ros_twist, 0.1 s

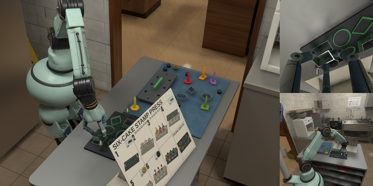R 354 -406 64, 20 4 -98, 91 36 20, 35, tips 0 -28 146, 20 11 145, -22 13 145. Base. Camera 869 -1511 1211, -23 76 -61, 95 30 2

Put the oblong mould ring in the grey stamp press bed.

twist: {linear: {x: 0.001, y: -0.003, z: -0.006}, angular: {x: 0.00, y: 0.00, z: 0.00}}
gripper: {position: 0.020}
thumb: {thumb_x: 0.000, thumb_y: 0.000, thumb_z: 0.000}
index: {index_x: 0.000, index_y: 0.000, index_z: 0.000}
middle: {middle_x: 0.000, middle_y: 0.000, middle_z: 0.000}
cmd_vel: {linear: {x: 0.000, y: 0.000}, angular: {z: 0.00}}
